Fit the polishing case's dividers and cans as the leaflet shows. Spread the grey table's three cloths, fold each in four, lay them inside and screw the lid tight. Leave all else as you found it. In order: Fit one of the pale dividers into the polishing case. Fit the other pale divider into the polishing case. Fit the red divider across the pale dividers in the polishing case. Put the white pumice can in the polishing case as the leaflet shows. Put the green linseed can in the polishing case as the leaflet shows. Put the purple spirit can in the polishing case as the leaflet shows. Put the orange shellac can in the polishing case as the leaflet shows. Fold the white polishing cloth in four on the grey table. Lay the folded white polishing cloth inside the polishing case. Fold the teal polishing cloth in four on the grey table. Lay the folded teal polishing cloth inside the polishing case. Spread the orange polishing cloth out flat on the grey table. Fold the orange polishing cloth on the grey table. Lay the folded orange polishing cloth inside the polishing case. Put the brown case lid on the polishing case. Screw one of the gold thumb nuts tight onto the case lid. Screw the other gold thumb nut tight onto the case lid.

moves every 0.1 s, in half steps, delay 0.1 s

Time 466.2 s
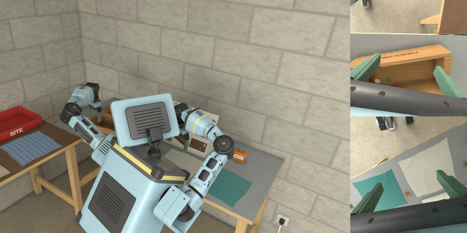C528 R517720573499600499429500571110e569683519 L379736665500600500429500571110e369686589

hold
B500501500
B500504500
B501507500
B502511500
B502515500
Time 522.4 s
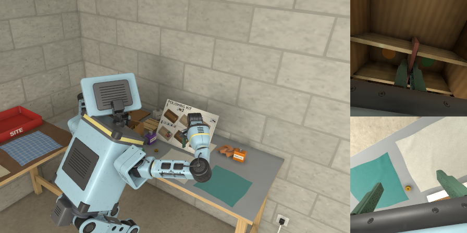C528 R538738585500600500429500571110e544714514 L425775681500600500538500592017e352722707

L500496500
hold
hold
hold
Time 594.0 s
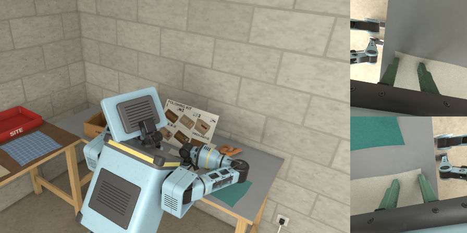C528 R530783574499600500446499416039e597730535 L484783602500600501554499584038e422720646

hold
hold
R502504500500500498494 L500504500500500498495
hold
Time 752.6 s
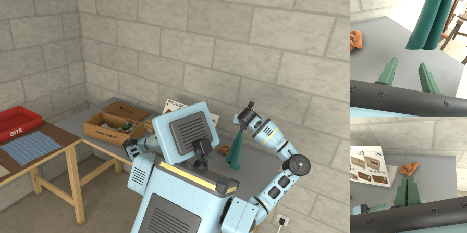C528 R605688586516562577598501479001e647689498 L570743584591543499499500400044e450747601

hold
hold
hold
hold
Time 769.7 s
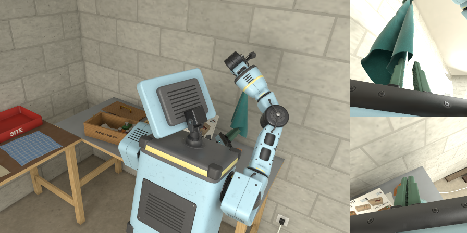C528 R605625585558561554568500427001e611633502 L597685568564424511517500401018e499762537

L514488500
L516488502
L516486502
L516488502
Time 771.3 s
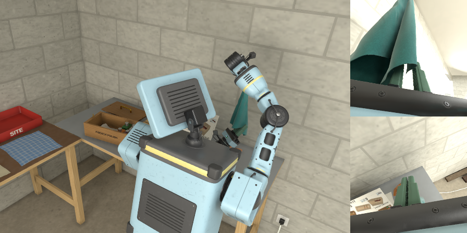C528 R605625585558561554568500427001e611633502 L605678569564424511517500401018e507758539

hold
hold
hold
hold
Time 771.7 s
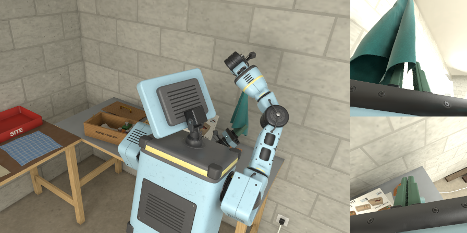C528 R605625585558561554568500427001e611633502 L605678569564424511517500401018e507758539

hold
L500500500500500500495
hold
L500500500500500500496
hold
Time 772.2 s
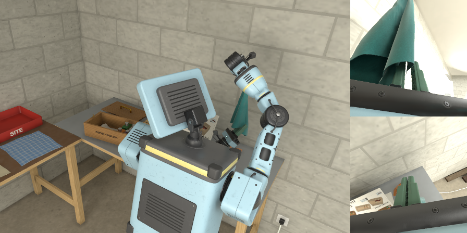C528 R605625585558561554568500427001e611633502 L605678569564424511517500401008e507758539

L500500500500500500497
hold
L500500500500500500497
hold
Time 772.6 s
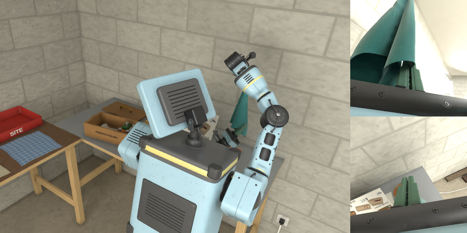C528 R605625585558561554568500427001e611633502 L605678569564424511517500401002e507758539

hold
L500500500500500500504
hold
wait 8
R504502498498502504500e498492492 L498500500500500504500
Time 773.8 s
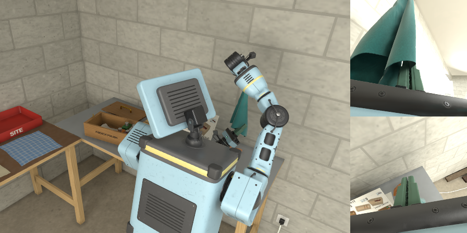C528 R605625585558561554568500427001e611633502 L605678569564424511517500401002e507758539

R508506494498506506500e498488490 L494500500500502508500
R514510486496510510500e504494490 L490498500498504514500
R520516483492512514500e504492490 L486498500497504522500e479498521
R527518479490516518500e502488486 L482494500497506528500e442482580
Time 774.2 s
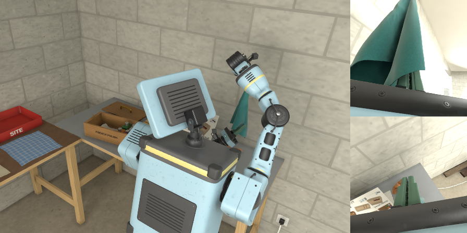C528 R608627582557567548563502423001e611631500 L604677569570430509514501401002e502758544

R531526477487518522500e502492490 L476500501495506536500e421466616
R529522477487518522500e502492490 L468492503495506536500e419448626
R529524475487518522500e504494492 L472502499497510542500e421432622
R529524475487520522500e504496492 L474502495499510540500e429422606
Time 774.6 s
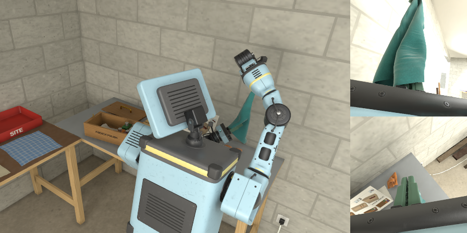C528 R614632577550580533552503414001e612629498 L599678569587451507509502400002e487749567

R531522473487520520500e502496494 L476498497497508536500
R529522473487518520500e504498494 L478500497495508534500
R529524475487518522500e506502496 L476500497497508534500
R527524477489520522500e506500494 L476498497499508534500
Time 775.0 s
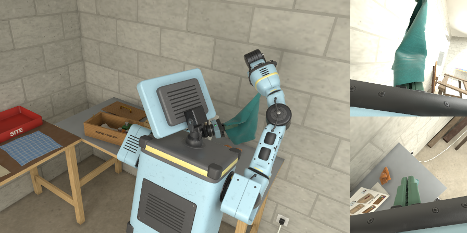C528 R621637571541589519538502408001e613629497 L593678568597476503503501400002e475730585

R525528479491520522500e512502492 L478496497497508534500
R521532479493518522500e520504491 L482496498499508534500
R517542480493518524500e526508489 L484496496501508534500
R512542482495518524500e530508485 L484490496501508534500
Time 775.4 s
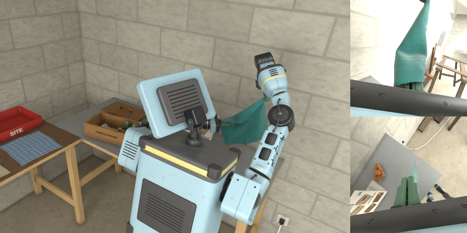C528 R625645567527596508524502403001e618630495 L589678568600501497497501400002e467706595

R508544484497518524500e535510481 L484490496501506534500
R508548484499520524500e539510479 L484492496503506534500
R510550486499520524500e541516479 L486494494503508534500
R508544484499518524500 L486486494501508534500
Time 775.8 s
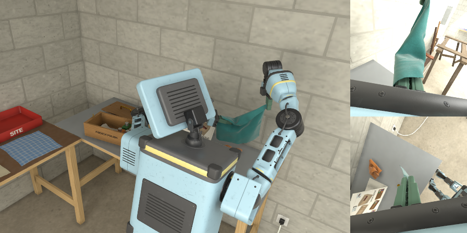C528 R627655563510599505508504400001e626632490 L586676567596527493493503400002e464686597

R508548486497518524500 L484492494501508534500
R508546486497518524500 L482492494501508534500
R508546486499518524500 L482492496501508534500
R508542486499518524500 L482490496503508532500
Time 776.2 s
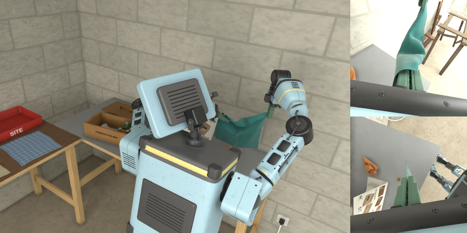C528 R629665560492600503494502400001e636638486 L582674567586551489487501401002e467674596

R508538488499516522500 L484490494503506530500
R506532492500512518500 L488492496501504524500e518464494
R504522494500510512500 L490496498500504516500
R500512496 L494498500500502510500
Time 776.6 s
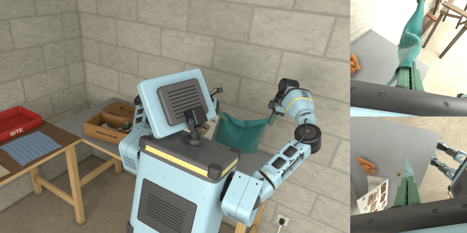C528 R631672558479598504483500401001e642644482 L579673566574566487483500402002e470667595

R500504498500502502500
hold
L500500500500502500500
hold
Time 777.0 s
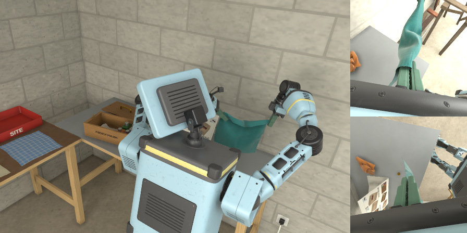C528 R631673558478597504483500402001e643644482 L579672566573567487482500402002e471667595

hold
R500500500
hold
hold
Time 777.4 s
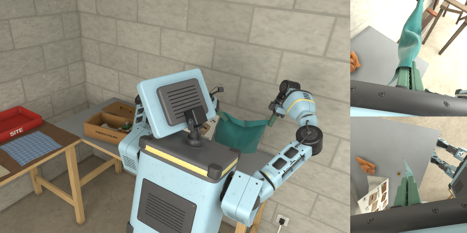C528 R631673558478597504483500402001e643644482 L579672566573567486482500402002e471667595

hold
hold
hold
hold
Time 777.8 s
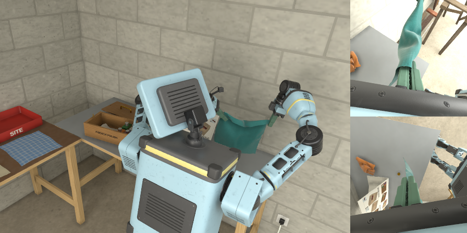C528 R631673558478597504483500402001e643644482 L579672566573567486482500402002e471667595

hold
hold
R500502502 L500502500
R502514504498500500500e510524510 L502512502e512526508
R502532504496500502500e525558521 L502528504498500502500e523558521
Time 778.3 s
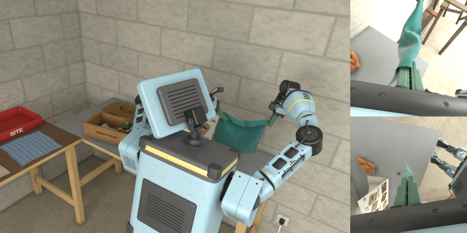C528 R631673558478598504483500401001e643646483 L579673566573567487482500402002e472669596

R504548504e537586527 L504546506e533580527
R504548504e535592525 L504548506498500502500e533582527
R500546500e531592523 L500548500e529580523
R498546496e525584521 L498546496e526574519
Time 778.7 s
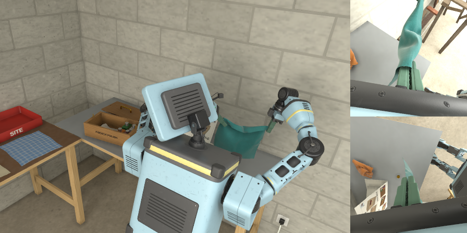C528 R631686559477597502483498402001e651666488 L579685567572568485482498402002e479687601

R498532498e516562514 L498534498e522558515
R500532500e512552512 L500532500e520552513
R500534500e510546508 L500534498e518550512
R498532498e510542504 L500534498e518550510
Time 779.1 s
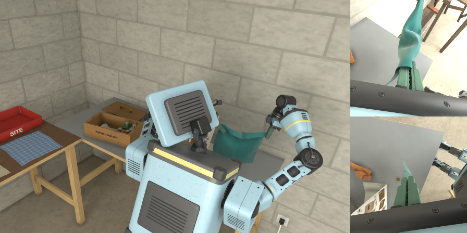C528 R631693559477597503483499402001e654679491 L579693567572568485482498402002e483699604

R498534498e508540504 L498534498e516550508
R498528498e506532502 L498528498e514540506
R500532498e506534500 L500532498e514542506
R500534498e506536500 L500534498502500498500e516546506
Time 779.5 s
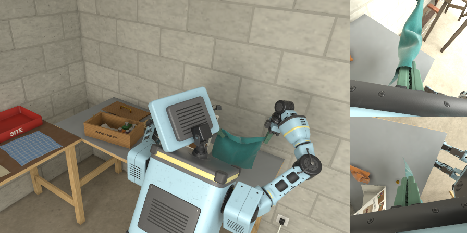C528 R631701558477597502483498401001e656687491 L579700567572568485482498402002e486710606

R500536500e506540502 L500536500e516550506
R498536500502500498500e506540502 L498536500e514550506
R498536498e506540500 L498536498e514548504
R500536498e506540500 L500538498e516548504
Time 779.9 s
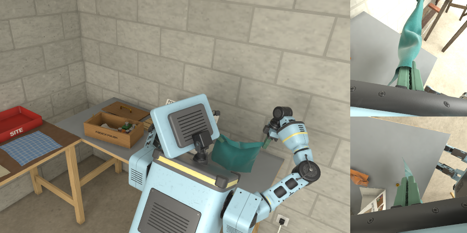C528 R631710558478597503483500401001e657696492 L579709566573567486482499402002e489721607

R500532498e504538502 L500534498e516544504
R498524500e502532504 L500524500e516536502
R498510500e500518502 L500512498502500500500e514522500
Le508508500
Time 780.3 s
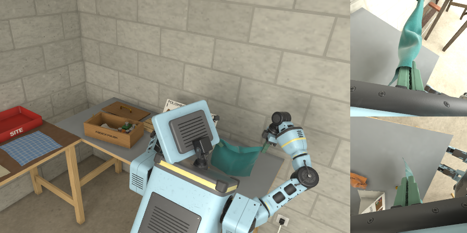C528 R631714558478597503483500401001e658702492 L579714566573567487482500402002e493728608

hold
hold
hold
hold
hold
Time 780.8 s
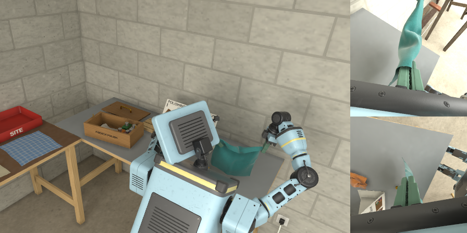C528 R631714558478597503483499401001e658702493 L579714566573567487482500402002e493729608

R500502500502500500500
hold
R500502498 L498502498498498500500
R500506494498500500500e502496492 L498506494494496500500
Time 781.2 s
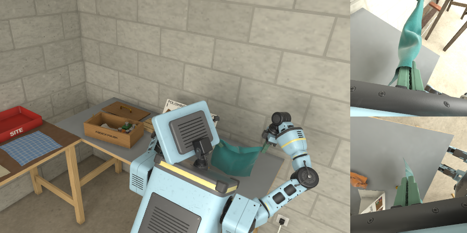C528 R631714558478597504483500401001e658703492 L579714566573567487483500402002e493729608

R500510488496500500500e504492484 L500510490490494502500
R502516482494502502500e507490478 L500516484486492504500
R503522476492502502500e509492474 L501522476480490505500
R503526472490500502500e509494474 L499528472476486505500
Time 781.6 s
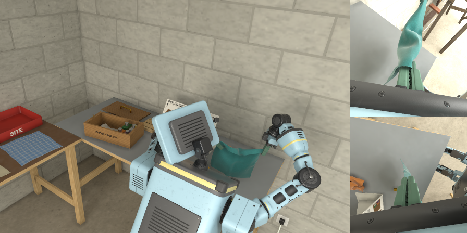C528 R631717554477597500482496402001e660701488 L579717562572567484489489401002e494731608

R501528470488500502500e509496470 L499528470474486505500
R501528470490500504500e509498474 L499528468472486505500
R503528470490500504500 L499530468472484507500
R503528468490500502500 L499530470474484507500
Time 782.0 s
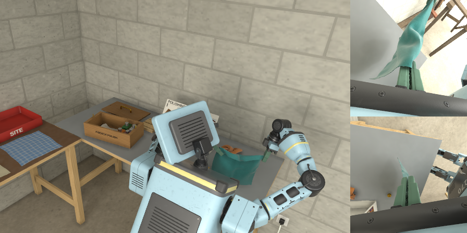C528 R631724547476597492482488402001e662701482 L578723555571567479501468405002e494735608

R501530470490500502500 L501528472474486505500
R503530476490500502500 L501528476476486505500
R502530484492500502500 L500530484480488505500
R502530492494500502500 L500530492486492506500
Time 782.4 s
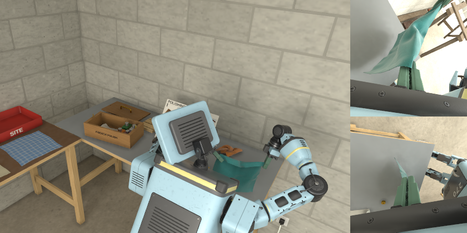C528 R632731542474595485483481403001e664705479 L578730550571566474514451414002e495741607

R502530498 L500530498490494506500
R502530504 L500530504494494506500
R502530508e502506500 L502530508496494506500
R502530512 L502530512496496504500
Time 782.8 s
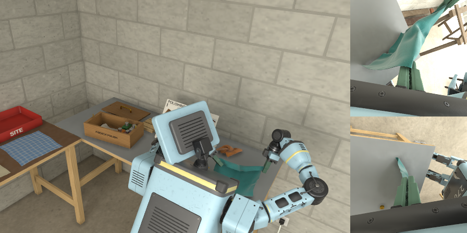C528 R632737542474595484483479404001e665707479 L578736551569567473519448417002e493745607

R502526516502500498500 L502530516498496504500
R503526520504500498500 L503528520500496504500
R503526524504500500500 L503526524500496504500
R505524528504500500500 L503524526500496504500
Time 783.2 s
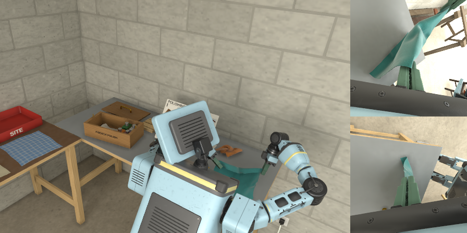C528 R633743547474596487483482403001e665710481 L579742555568569475523448418002e490749606

R505522528504500498500 L503524528500496502500
R505524528506500498500 L505524530502496502500
R503524528 L505524528502496504500
R505522528504500500500 L505524528502496504500
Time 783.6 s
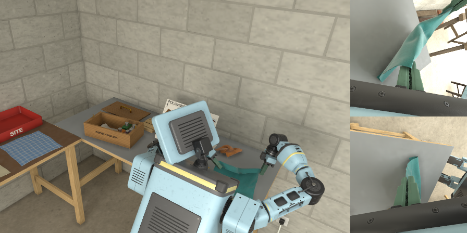C528 R634748553475596490483485403001e664712485 L580748561567571477526449418002e487751606

R505522530504500500500 L503524530
R505522530504500498500 L503522530502498502500
R505522528 L503520528
R505520528e491502520 L505520528502500502500
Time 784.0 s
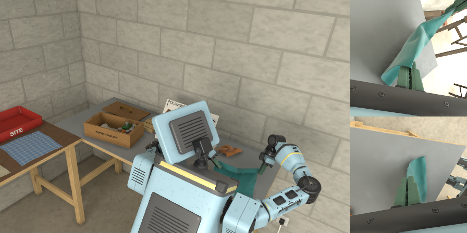C528 R635753559476597492483487402001e663714489 L581752568566572479528450418002e484754605

R505520530502502500500e491500520 L505522530
R505520530504500500500 L503522530502500500500
R503520530 L503520530504500500500
R505522528502500498500 L503522530
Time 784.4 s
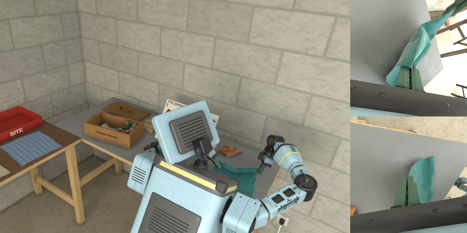C528 R636757566475597493483489402001e661715493 L582757574565573480528452417002e482756605

R505520528 L505520530502500502500
R505518528 L505520528
R505518528 L503518526500500502500
R505518528 L503518528500500504500
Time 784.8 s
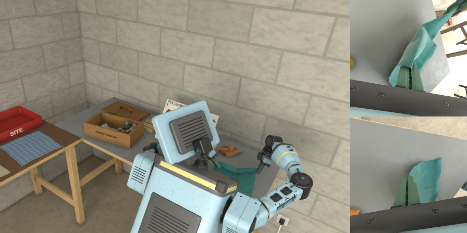C528 R637761572476597494483490402001e659717499 L583761580565574480529453417002e480757604

R503518526498500500500 L503518526498500504500
R505516526 L503518526
R503516524498500500500 L503516524498500502500
R503514522498500500500 L503512522498500504500
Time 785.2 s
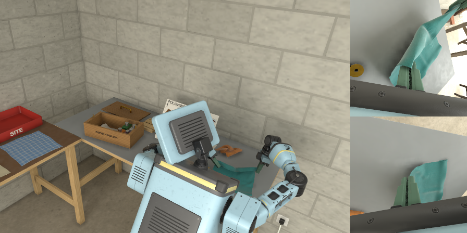C528 R638765578476597493483488402001e655719505 L584765586563575479529452417002e480758604

R504512518498502500500 L504510518
R502508512 L502508512
R502504506500500500500 L500506506
hold
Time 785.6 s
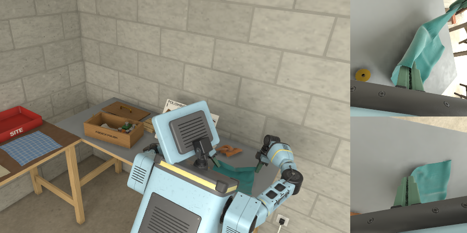C528 R639767581476597492482487402001e653720508 L584767589562576479530452417002e480758604

hold
hold
R500496496 L500496496
R498490492 L498490492498498500500
R498482484 L496482486
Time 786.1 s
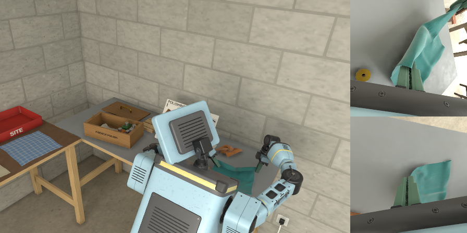C528 R638766580476597492482487402001e654720507 L584766588562575479531452418002e480758604

R499476478e515482476 L495474480498496500500
R499470472502500500500 L495468472498494498500
R497466468 L493464468498494498500
R497462468502500500500 L493462468498496498500
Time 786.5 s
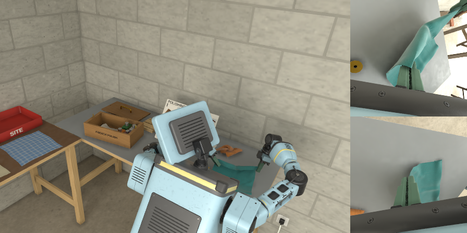C528 R638760574476597493482489402001e657716501 L583760583564575480533450420002e481756605

R497462468 L493462468496496500500
R497462468 L495464468494496500500
R495462468 L495462468494496498500
R495462468498500502500 L495460468494496500500
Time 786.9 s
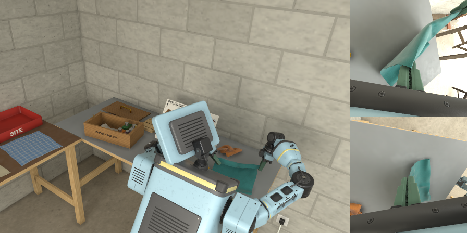C528 R637751567476597494482489402001e660713495 L581751576565573480535447423002e483752606

R495462468496500502500 L495460468494496500500
R495462468e505478480 L495462470492496500500
R495462470496500500500e503476480 L495462468492496500500
R495462468494500500500 L495460468494496500500
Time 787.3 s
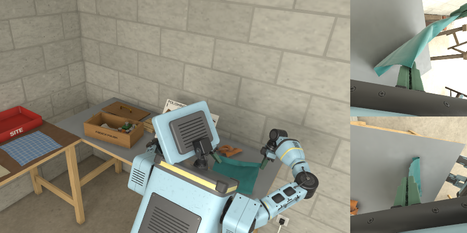C528 R636743560476597491482487402001e661709490 L580743569566572478538443427002e487748607

R495462468 L497462468494498500500
R495462470496500502500e501474480 L497462470494498500500
R495462470e499466478 L495462470494498500500
R495464472e499470478 L495462472494498498500
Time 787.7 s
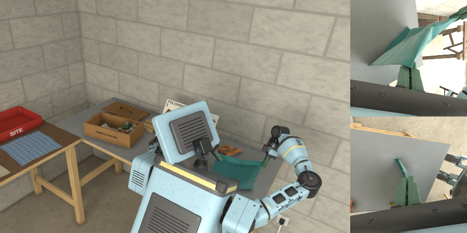C528 R635734553475596489483484403001e661704486 L579734562566571476539440430002e491743607

R495466474498500500500 L497464474
R497466476 L497466476498498498500
R497466478 L497466478
R497468478 L497466478500500498500
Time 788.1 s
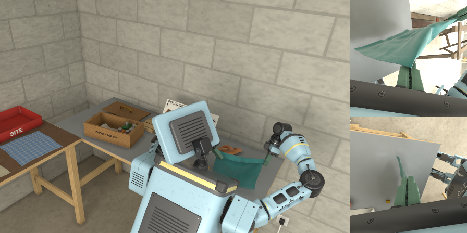C528 R634727548475596488482483403001e661700482 L578727556567570476539439432002e495737607

R495468478 L497468478
R495470478 L497470478500500498500
R496474482 L498474482498500498500
R498482488 L498480486498500498500
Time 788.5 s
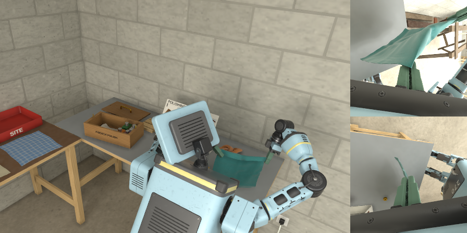C528 R633720543475596488483483403001e661698480 L577720552568569476538438432002e498732607

R498488492 L498488492
R500494496 L500494496
hold
L500500500
